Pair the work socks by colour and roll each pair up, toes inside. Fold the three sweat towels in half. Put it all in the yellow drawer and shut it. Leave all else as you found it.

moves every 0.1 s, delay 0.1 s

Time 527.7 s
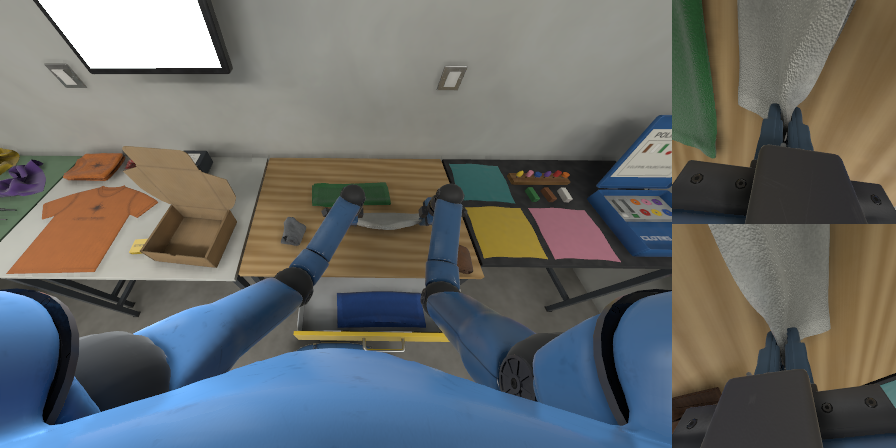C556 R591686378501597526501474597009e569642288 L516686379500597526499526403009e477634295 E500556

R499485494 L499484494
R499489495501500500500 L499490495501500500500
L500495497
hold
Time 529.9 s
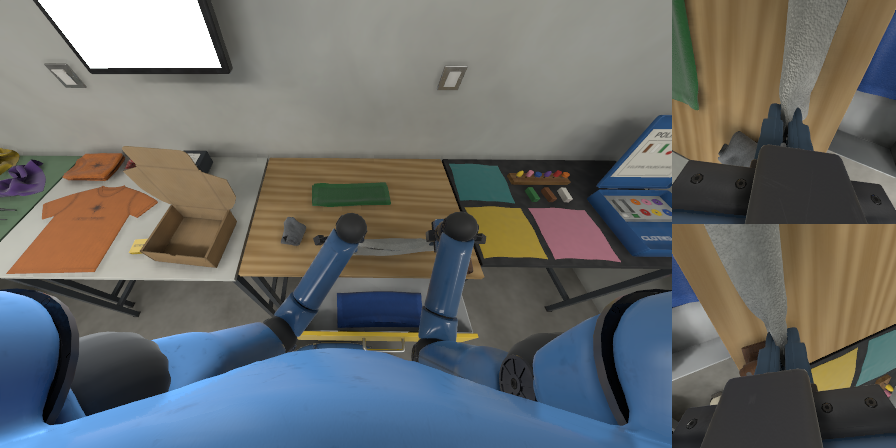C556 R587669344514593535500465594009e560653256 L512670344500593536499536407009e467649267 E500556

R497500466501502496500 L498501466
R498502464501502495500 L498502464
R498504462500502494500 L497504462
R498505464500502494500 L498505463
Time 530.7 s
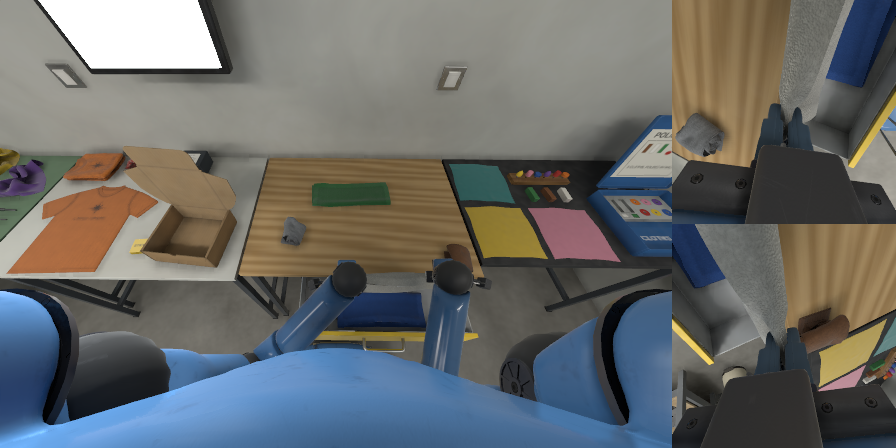C556 R585673315530589534501464593009e552650223 L510673315500593537499537407009e454653250 E500556

R501534494496500499500 L500533493495500500500
R500535499498500500500 L499535499498500500500
R500533503501500500500 L499533504501500500500
R500531508503500500500 L499531508503500500500
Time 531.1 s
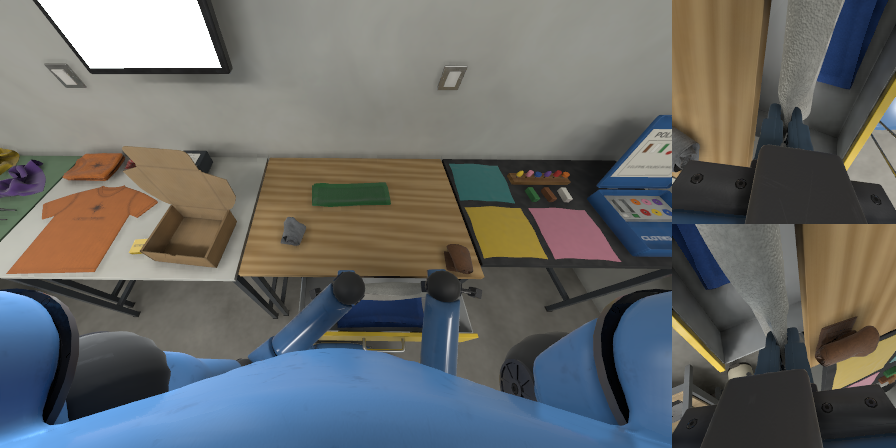C556 R585686311531590530501469595009e551649217 L510686312499595532499532405009e450653246 E500556

R500530512504500500500 L500530512504500500500
R500529514506499502500 L500529514506500500500
R500528514508498503500 L500528514508500500500
R500522511508498503500 L500522511508501500500
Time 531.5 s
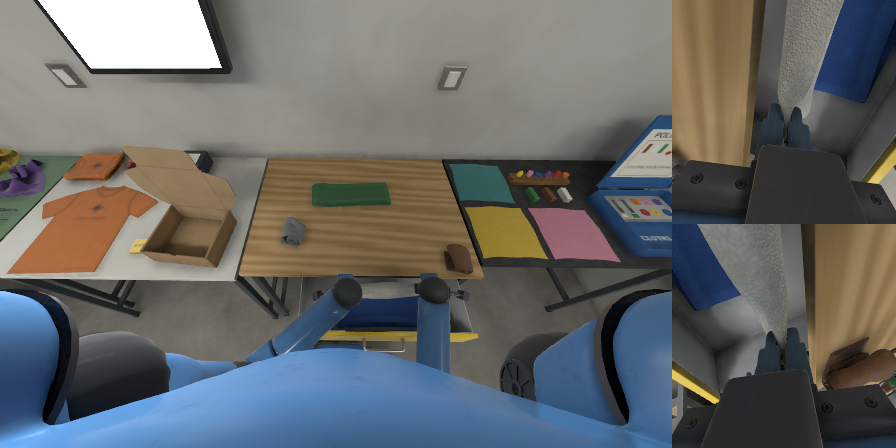C556 R585700316530589535501463593009e551649218 L510700316499593537499537407009e448653245 E500556

R500514507506499502500 L500514508506501499500
R500506503503500501500 L500506504
hold
L500500500501500500500
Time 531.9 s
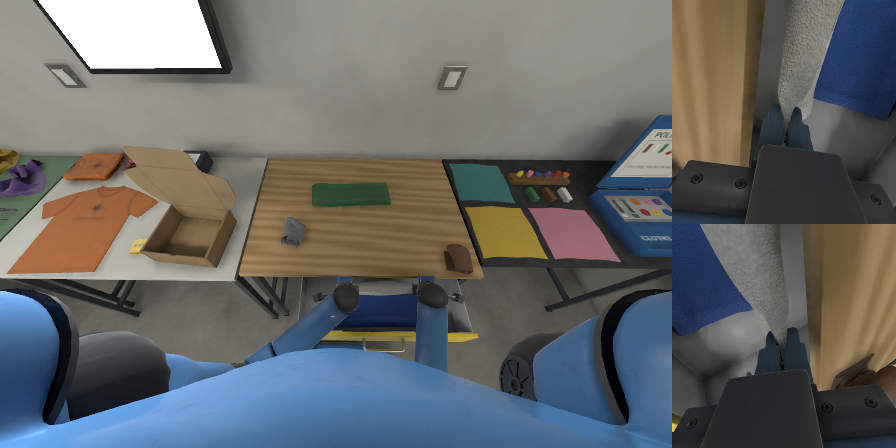C556 R585707320527586542500456590009e550649218 L510707320500590544499544410009e447653245 E500556

hold
hold
hold
hold
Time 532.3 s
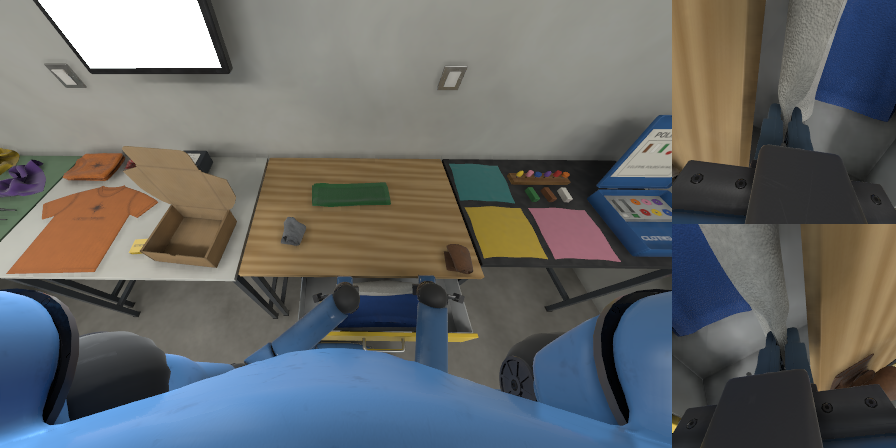C556 R585707320527587542501456590009e550649218 L510708320500589545499545411009e447653244 E500556

hold
hold
hold
hold
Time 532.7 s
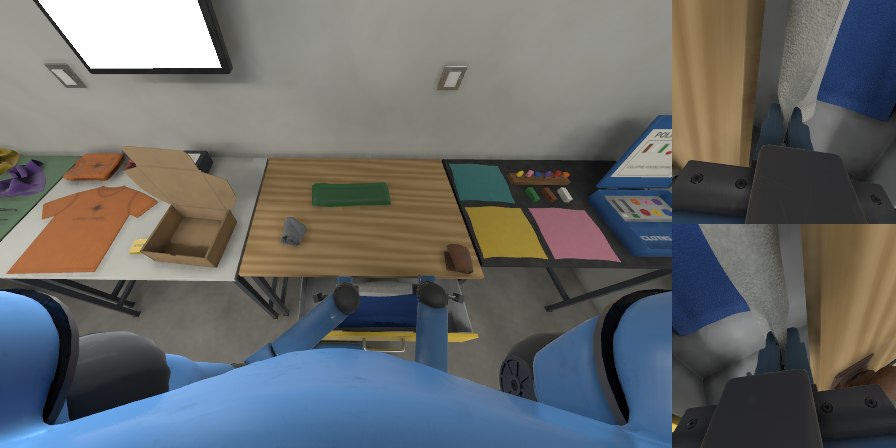C556 R585707320527587542500456590009e550649218 L510708320500589545499545411009e447653244 E500556

R500500500501500500500
hold
hold
hold
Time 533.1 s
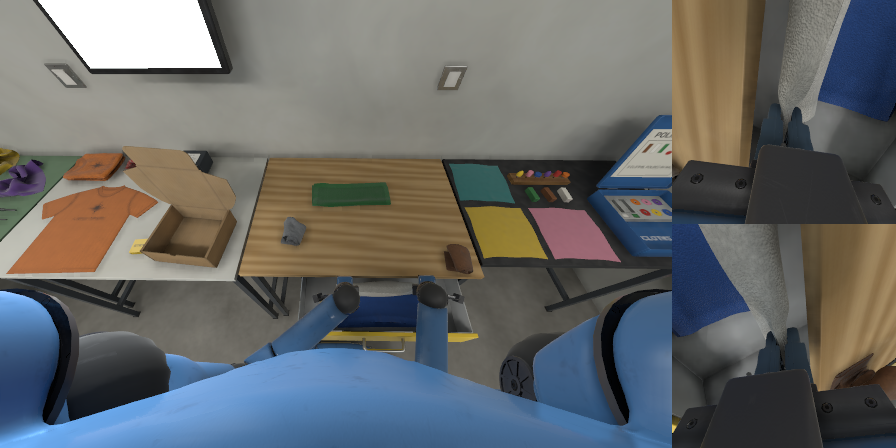C556 R585707320527586543500455590009e549649218 L510708320500589545499545411009e447653244 E500556

hold
R500504502501500500500 L500503501501500500500
R500508503502500500500 L500508502502500500500
R500513502 L499513502
